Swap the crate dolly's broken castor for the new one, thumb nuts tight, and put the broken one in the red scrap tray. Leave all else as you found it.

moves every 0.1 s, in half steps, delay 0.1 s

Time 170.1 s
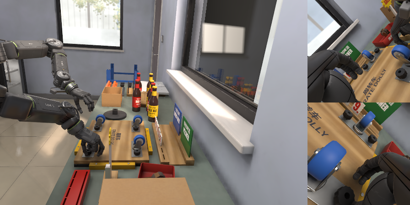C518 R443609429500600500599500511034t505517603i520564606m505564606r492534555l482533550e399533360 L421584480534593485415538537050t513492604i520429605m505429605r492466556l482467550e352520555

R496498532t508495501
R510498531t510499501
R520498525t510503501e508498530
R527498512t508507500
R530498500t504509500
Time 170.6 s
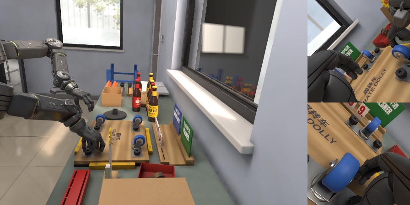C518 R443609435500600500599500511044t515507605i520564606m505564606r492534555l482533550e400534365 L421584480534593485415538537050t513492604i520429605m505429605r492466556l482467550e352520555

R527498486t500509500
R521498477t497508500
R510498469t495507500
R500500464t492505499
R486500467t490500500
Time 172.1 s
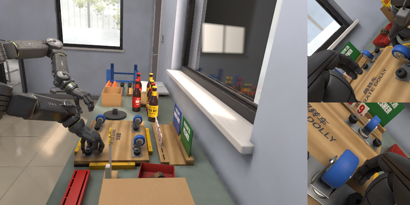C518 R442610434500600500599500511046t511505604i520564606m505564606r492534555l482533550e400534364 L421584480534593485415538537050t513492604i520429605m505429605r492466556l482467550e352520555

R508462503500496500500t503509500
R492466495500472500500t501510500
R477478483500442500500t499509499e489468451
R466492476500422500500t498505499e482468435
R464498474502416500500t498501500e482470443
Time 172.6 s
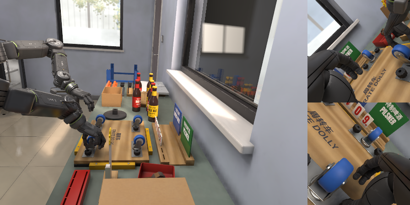C518 R442605434500600499596500528036t515516605i520564606m505564606r492534555l482533550e400531362 L421584480534593485415538537050t513492604i520429605m505429605r492466556l482467550e352520555

R471500480502436500500t498499500
hold
Rt499499500
hold
hold
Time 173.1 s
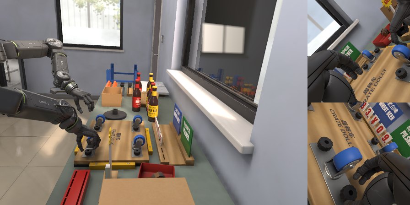C518 R438605431500600500581499558036t513516604i520564606m505564606r492534555l482533550e397526354 L421584480534593485415538537050t513492604i520429605m505429605r492466556l482467550e352520555

hold
R498516500t500503500i500496500m500497500
R498530500t500505500i500494500m500494500
R498530500i500494500
Rt500504500i500493500m500494500
Rt500504500i500493500m500494500
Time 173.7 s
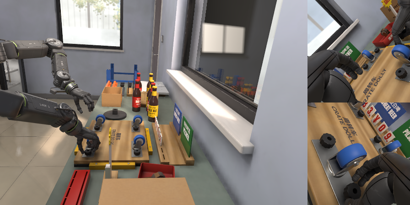C518 R438608431500600500581500559027t513519604i520559606m505559606r492534555l482533550e397529354 L421584480534593485415538537050t513492604i520429605m505429605r492466556l482467550e352520555

R498500498t500504500i500493500m500494500
Rt500501500i499497500m500499500
Rt501515496i498492497m499493497r500500499l500500499
Rt503529489i497485494m499486493r500500497l500500498
Rt504538481i497480491m499481490
Rl501500498
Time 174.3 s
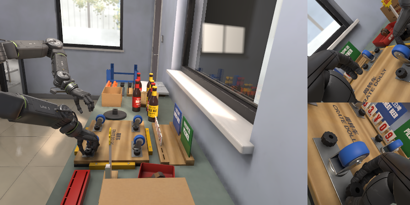C518 R438609431500600500581500559019t513522604i520554606m505555605r492534554l482533549e397529354 L421584480534593485415538537050t513492604i520429605m505429605r492466556l482467550e352520555

Ri497479491m499480490r500500498l501501498
Rt504536482r500500498
Ri494482493r500500498l500500498
Rt505537481i491487494m495479489r500500498l500500498
hold
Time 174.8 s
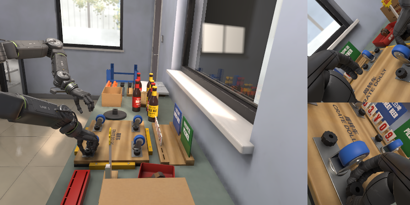C518 R438609431500600500581500558016t512523604i526547604m509555605r492534551l483534546e397530354 L421584480534593485415538537050t513492604i520429605m505429605r492466556l482467550e352520555

Rt508537481i493485493r500500498l500500498
hold
hold
R500498496500508500500t508537481r499501499l500501499
R502498496500516500500
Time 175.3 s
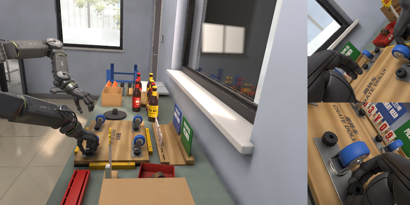C518 R438609431500600500581500559016t512523604i524549605m507555605r492534548l482533544e397530354 L421584480534593485415538537050t513492604i520429605m505429605r492466556l482467550e352520555

R502498496500520500500
R500498496500518500500
R500498496500516500500i492483492r500501499l500501500
R500498496500514500500
R500498496500514500500
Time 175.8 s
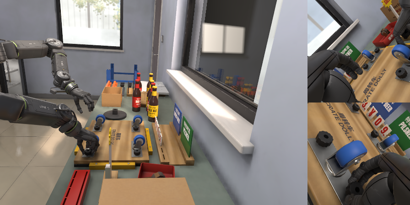C518 R438609431500600500587500550017t515523604i523551605m507555605r491535548l482535543e397531355 L421584480534593485415538537050t513492604i520429605m505429605r492466556l482467550e352520555

R500500494498514500500
R497498492498514500500t497534482m498482491r500501500
R497498490500514500500
R497498492500514500500t494533482i502479491
R497498490500514500500
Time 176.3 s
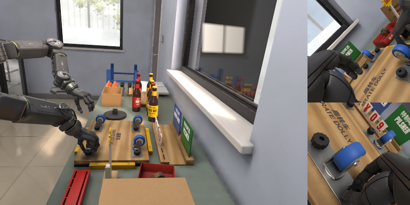C518 R438609432500600500591500542014t522526604i515552605m507553604r492536547l482535543e397532356 L421584481534593485415538537050t513492604i520429605m505429605r492466556l482467550e352520555

R497498490500514500500
R497498490500514500500t494533482
R499498490500514500500t493534482e502500506
R499498490498514500500e505498512
R499498490498514500500t493534482
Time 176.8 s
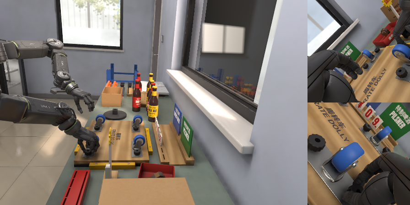C518 R438609432500600501594500534015t520525604i515552605m507553604r492536547l482535543e397533356 L421584481534593485415538537050t513492604i520429605m505429605r492466556l482467550e352520555

R499498488498514500500
Rt492534482
hold
hold
hold
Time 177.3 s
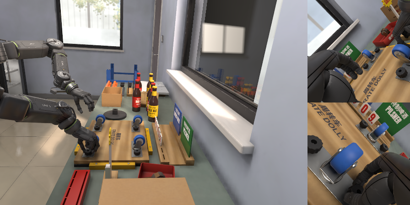C518 R438609432500600500596500528016t517525604i515552605m507554605r492536547l482535543e398533358 L421584481534593484415538537050t513492604i520429605m505429605r492466556l482467550e352520555

Rt496527488i502483493m497485494
Rt497510497i501494498m499495498
R499500488t500499500i499501500m500500499
R499500490t499499500i498502500m501500499
Rt498498500i499501500m501501500
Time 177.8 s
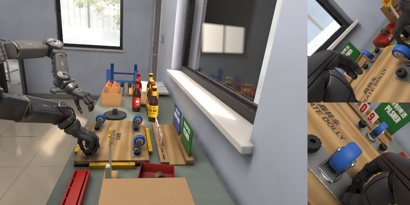C518 R438609432500600500596500527019t519523604i517554606m507556605r492536547l482535543e398533358 L421584480534593485415538537050t513492604i520429605m505429605r492466556l482467550e352520555

Rt498498500i499501500m500501500
Rt497495500i499504500m500504500r500499501l500499501
Rt495489500i500511499m499509500r500500503l500500502
Rt494484499i501516499m499513500r500498505l500499503
Rt496489500i502512500m499509500r500499503l501498505
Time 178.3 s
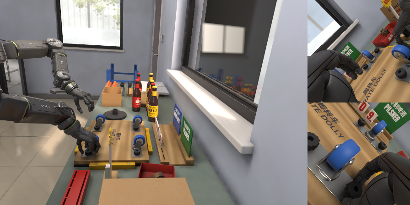C518 R438609431500600500596500527035t516515604i517562605m507563605r492536549l482535544e398533357 L421584480534593485415538537050t513492604i520429605m505429605r492466556l482467550e352520555

Rt498496500i502506500m499505500r500498504
Ri502501500l500500502
R498496498r500499503l500500502
R498478500500492498500
R498462500500480500500
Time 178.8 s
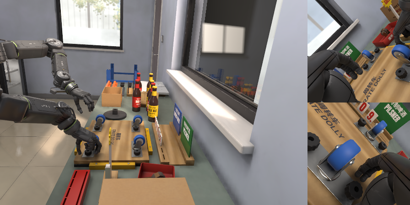C518 R438609431500600500596500527050t513508604i519571605m505571605r492533554l482533549e398533358 L421584480534593485415538537050t513492604i520429605m505429605r492466556l482467550e352520555

R498458502500454500500
R496464502500434500500e494454476
R498476502502442500500
hold
R498492500502484500500
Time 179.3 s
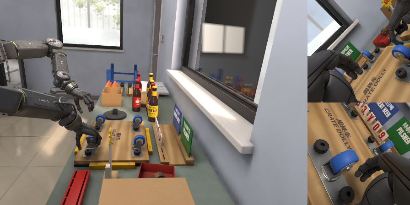C518 R438603431500600500583500555050t513508604i519571605m505571605r492533555l482533550e397527354 L421584480534593485415538537050t513492604i520429605m505429605r492466556l482467550e352520555

hold
R498498498
hold
hold
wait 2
R498512498t500505500i500495500m500495500
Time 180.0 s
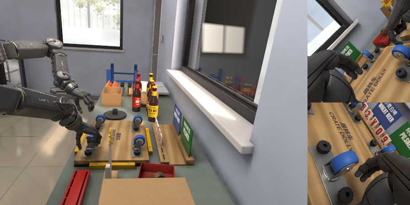C518 R438602431500600500581500559050t513508604i519571605m505571605r492533555l482533550e397526353 L421584480534593485415538537050t513492604i520429605m505429605r492466556l482467550e352520555

R498524498
R498534498t500505500i500495500m500495500
R498536500t500504500i500495500m500495500
R498528500t500504500i500495500m500495500
R496518500t500504500i500495500m500495500
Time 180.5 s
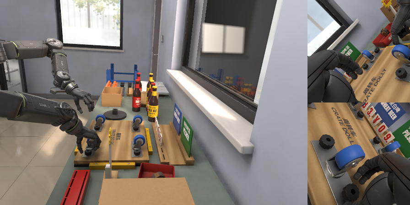C518 R438608431500600500581500559038t513514604i519564605m505564605r492533555l482533550e397529354 L421584480534593485415538537050t513492604i520429605m505429605r492466556l482467550e352520555

Rt500504500i500495500m500495500
Rt500504500i500495500m500495500
Rt500504500i500495500m500495500
R498500498t500504500i500495500m500495500
Rt500504500i500495500m500495500
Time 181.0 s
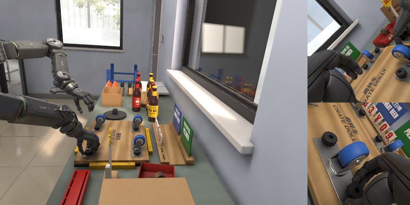C518 R438609431500600500581500559025t513519604i519557605m505556605r492533555l482533550e397530354 L421584480534593485415538537050t513492604i520429605m505429605r492466556l482467550e352520555

Rt500499500i500495500m500499500
Rt501513497i499493498m500493497l500500499
Rt502528490i498487495m499487494r500500498l500500498
R498500498t504538482i497481492m499481491l501500498
Rt503530487i498485494m499485493r500500497l501500498
Rt502527489i499487495m500486493l501501498
Rt502530487i499485494m499484492r500500498l500500498
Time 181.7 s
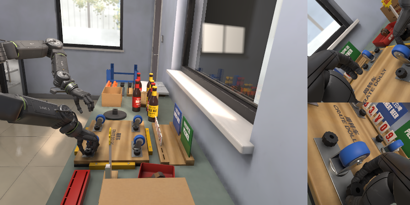C518 R438609431500600500581500559018t514523604i519554605m505554605r492533553l483533547e397531354 L421584480534593485415538537050t513492604i520429605m505429605r492466556l482467550e352520555

Rt503533484i498483493m500483491r500500498l500500498
Rt501527489i497488495m500486494r500500498l500500498
Rt501528488i497487495m500486493r500500498
Rt500527489i496488496m498486494r500501498l500501498
Rt501530487i497486495m498484493
Rt502533484i497484493m499483491
Rt503535483i497482493m499482491r500501499l500501499
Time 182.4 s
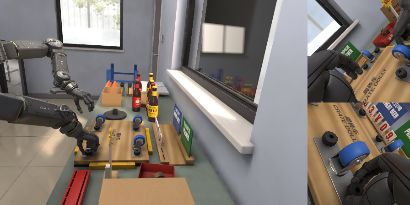C518 R438609431500600500581500559018t514523604i520553605m505554605r492534549l482534544e397531354 L421584480534593485415538537050t513492604i520429605m505429605r492466556l482467550e352520555

hold
R500498498500502500500i497483493
R502498496500506500500
R502498496500512500500t503534483r499501499
R502498494500514500500
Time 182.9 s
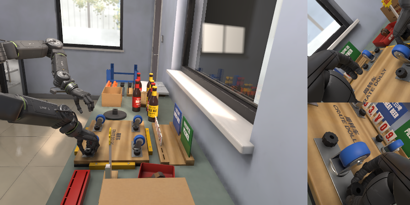C518 R438609432500600500581500558017t513523604i520553605m501553605r492535548l482535543e397531354 L421584480534593485415538537050t513492604i520429605m505429605r492466556l482467550e352520555

R502498496500516500500
R502498496500514498500
R502498494500514498500
R502498494500514500500
R504498494500514500500
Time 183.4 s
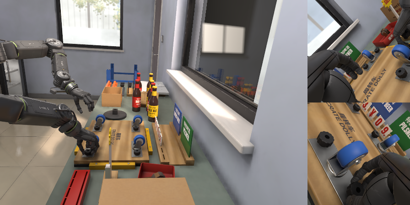C518 R438609431500600500586500550017t512523604i520553605m501553604r491535547l482535543e397532354 L421584480534593485415538537050t513492604i520429605m505429605r492466556l482467550e352520555

R504498494500514500500
R502498494500514498500e502498506
R502498494500514498500t504534483i497482492m504482491r500501500
R504498494498514500500
R502498494500514500500
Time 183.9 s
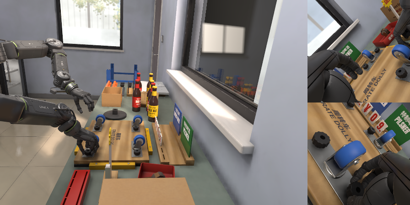C518 R438609431500600500591500542017t511523604i522552605m503554605r491536547l482535543e397533355 L421584480534593485415538537050t513492604i520429605m505429605r492466556l482467550e352520555

R500498496500514500500i494482492m500483491
R500498496500514500500
R500498496500512500500
R500498496500512500500
R498498496500512500500t505535483m497484492
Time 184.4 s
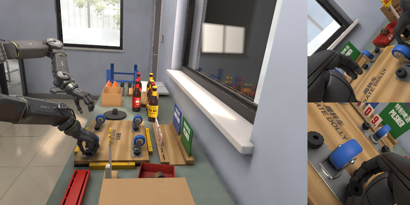C518 R438609431500600500594500534018t512523604i522553605m508554605r491536547l482535543e397533356 L421584480534593485415538537050t513492604i520429605m505429605r492466556l482467550e352520555

hold
hold
R500498496t507534483m498482492
hold
hold
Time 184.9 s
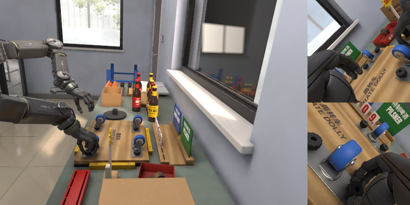C518 R438609431500600500595500530017t510523604i522553605m504554605r491536547l482535543e397534357 L421584480534593485415538537050t513492604i520429605m505429605r492466556l482467550e352520555

R500498494500504498500t508534483i495481491m502483491
R500498494500508498500
R500498496500512500500
R498498498500512500500t507535482i495479491m498484492
R496498500500512500500
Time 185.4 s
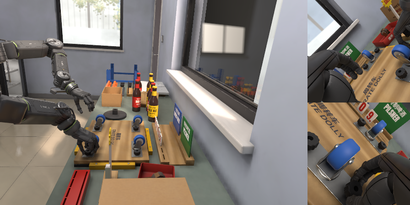C518 R438609431500600500597500526018t512523604i521554605m508553605r491536547l482535543e397535357 L421584480534593485415538537050t513492604i520429605m505429605r492466556l482467550e352520555

R496498500500512500500
R496498500t508535483i499480492m496485493
R496498498500506500500
hold
R498498498m499484492
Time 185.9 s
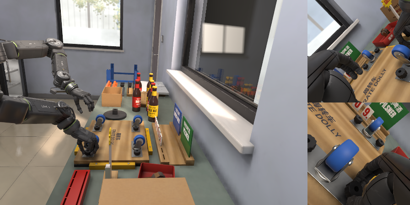C518 R438609431500600500598500520018t511523604i516555605m505553605r491536547l482535543e398535358 L421584480534593485415538537050t513492604i520429605m505429605r492466556l482467550e352520555

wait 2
Rt505519494i501489497m501492497
Rt500501500i500500501m501500500
Rt500499500i500501500m500501500
Rt500499500i499501500m499501500
Rt500498499i499501499m499502499
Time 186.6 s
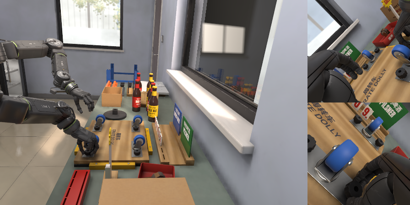C518 R438609431500600500598500519022t511521604i517557606m504555605r491536547l482535543e398535358 L421584480534593485415538537050t513492604i520429605m505429605r492466556l482467550e352520555

Rt500498500i499502500m500502500
Rt501492500i500509499m500509500r500498502l500498502
Rt501488501i502514500m501514501r500499503l500499502
Ri503512499m501513500r500498506l500498505
Rt501493500i503505500l500500503
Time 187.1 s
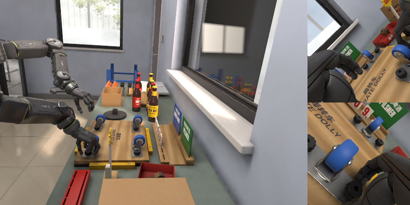C518 R438609431500600500598500519042t512512604i517568605m504566606r491535549l481534545e398535358 L421584480534593485415538537050t513492604i520429605m505429605r492466556l482467550e352520555

Rr500500502
Rt501499500r500500502l501500501
R498488500500498500500l501500501
R498470500500492500500
R498460500500476500500r500500502l500500501
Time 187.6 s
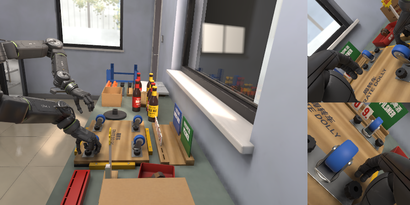C518 R438609431500600500598500520050t513508604i520570605m505571605r491534554l482533548e398535358 L421584480534593485415538537050t513492604i520429605m505429605r492466556l482467550e352520555

R498460502500450500500l500500501e494460472
R498470502500444500500l500500501e494464476
Re497474486
hold
R498494500502492500500
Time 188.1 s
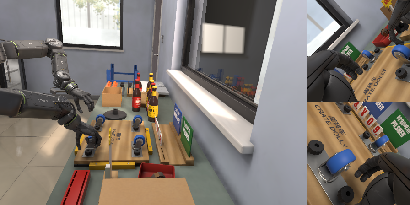C518 R438603431500600500589500545050t513508605i520570605m505571605r491534556l482533549e397529354 L421584480534593485415538537050t513492604i520429605m505429605r492466556l482467550e352520555

hold
hold
R498500498
R498500498
hold
hold
R498500498
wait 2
R498512498t500505500i500495500m500495500l501499501
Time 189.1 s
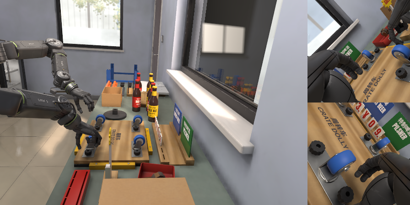C518 R438602431500600500588500547050t513508605i520570605m505571605r491534556l482533549e397529353 L421584480534593485415538537050t513492604i520429605m505429605r492466556l482467550e352520555

R498524500
R498534500t500505500i500495500m500495500
R498536500t500504500i500495500m500495500
R498530500t500504500i500495500m500495500
R498518498t500504500i500495500m500495500
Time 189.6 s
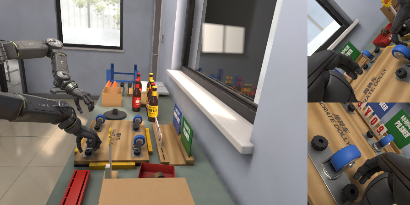C518 R438607431500600500588500547039t513513605i520564605m505565605r491534556l482533550e397532354 L421584480534593485415538537050t513492604i520429605m505429605r492466556l482467550e352520555

R498510498t500504500i500495500m500495500
Rt500504500i500495500m500495500
Rt500504500i500495500m500495500
Rt500505500i500495500m500495500
Rt500505500i500495500m500495500
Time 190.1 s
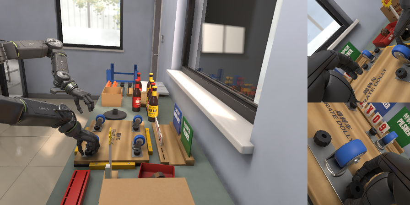C518 R438610431500600500588500547026t513518605i520557605m505557605r491534556l482533550e397533354 L421584480534593485415538537050t513492604i520429605m505429605r492466556l482467550e352520555

Rt500505500i501500500m501500500
Rt500511497i499494498m500495498r500500499
Rt503533486i498483493m499484492r500500498l500500498
Rt507547469i496473487m499475485
Rt505542475i496476489m499478488r500500497l501500498
Rt505541475l501500498
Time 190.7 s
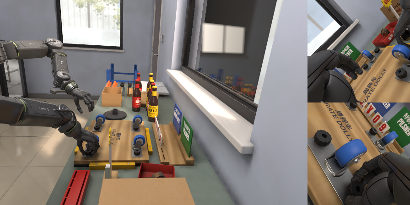C518 R438610431500600500588500547018t514524604i521554605m504554605r492534554l482533549e397534354 L421584480534593485415538537050t513492604i520429605m505429605r492466556l482467550e352520555

Rt505543472i495475488m500478488r500500498
Rt506546467i492474487m498475486r500500498l500500498
Rt506547465i492473486m498474485r500500498l500500498
Rr500500498
Ri493472485m499474484r500500498l500500498
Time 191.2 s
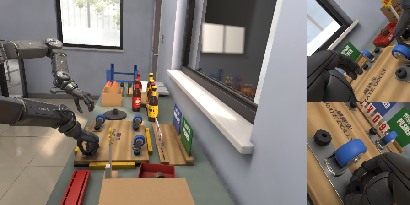C518 R438610431500600500588500547017t515525604i522554605m504554605r492534551l482533545e397534354 L421584480534593485415538537050t513492604i520429605m505429605r492466556l482467550e352520555

hold
Rr500501498l500501499
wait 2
R500496500498506500500
R500496500500510500500t506547465r500501499l500501499
R500496498500514500500
R500498498500514500500
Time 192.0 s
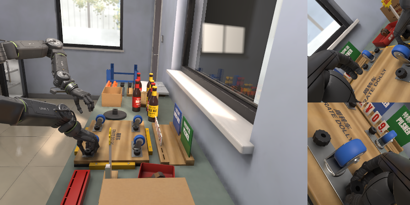C518 R438610431500600500589500545017t515524604i521554605m504553605r492535548l482534544e397534355 L421584480534593485415538537050t513492604i520429605m505429605r492466556l482467550e352520555

R500498498500514498500
R502498498500514498500r499501499l500501500
R502498496500514500500
R502498496500512500500
R502498496500512500500e502496506
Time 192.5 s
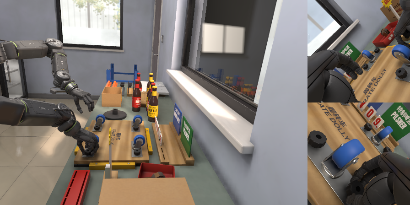C518 R438610431500600500593500536017t512524604i521553605m505554605r491536547l482535543e397535355 L421584480534593485415538537050t513492604i520429605m505429605r492466556l482467550e352520555

R502496494500514500500
R502496494498514500500
R502498494498514500500
R502498494500514498500
R502498494500514498500
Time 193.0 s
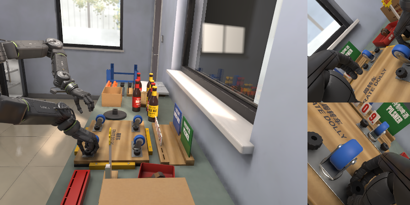C518 R438610431499600500596501529017t511524604i522553605m505554605r491536547l481535543e397535357 L421584480534593485415538537050t513492604i520429605m505429605r492466556l482467550e352520555

R502496494500514498500
R502496494500514500500
R502498494500514500500t512547464
R501498492500514500500
hold
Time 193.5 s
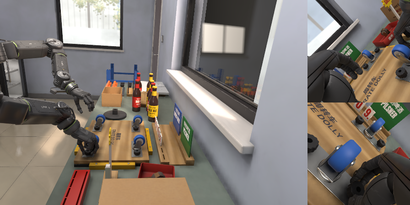C518 R438610431500600500598500520016t509524604i522552605m505554605r491536547l481535543e398536358 L421584480534593485415538537050t513492604i520429605m505429605r492466556l482467550e352520555

hold
Rt514547464i494473485
hold
hold
R499496492498504500500
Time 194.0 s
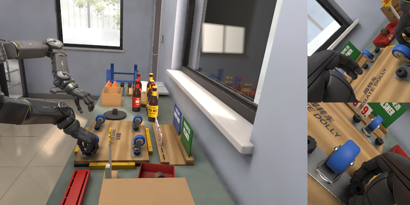C518 R438610431500600500599500517016t509524603i522552605m505554605r491536547l481535543e398537358 L421584480534593485415538537050t513492604i520429605m505429605r492466556l482467550e352520555

R499496492498508500500t515547463
R499498492500510500500
R499498492500512500500
R500498494500512500500i494472484
R500496494500512500500
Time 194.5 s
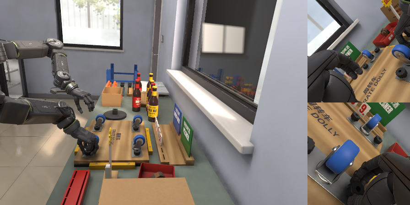C518 R438610431500600500599500513016t511524604i522552605m505554605r491536547l481535543e398537359 L421584480534593485415538537050t513492604i520429605m505429605r492466556l482467550e352520555

R500496494500510500500
hold
hold
hold
R499498492498506500500t515548463i494471483
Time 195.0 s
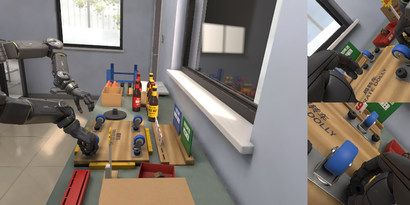C518 R438610431500600501600500508016t510524604i522552605m505554605r491536547l481535543e398538360 L421584480534593485415538537050t513492604i520429605m505429605r492466556l482467550e352520555

R499498492498510500500
R500498494498512500500
R500498494500512500500
R500498494500512500500
R500498494500512500500
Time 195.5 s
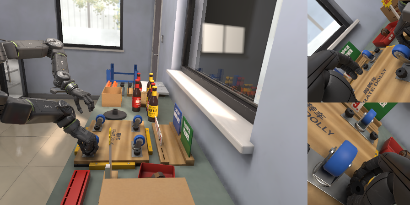C518 R438610431500600500600500503017t512524604i521552605m505554605r491536547l481535543e398538361 L421584480534593485415538537050t513492604i520429605m505429605r492466556l482467550e352520555

hold
hold
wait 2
Rt509530487i496484494m499486494
Rt500501500i500499500m500499500
Rt500499500i500501500m500501500
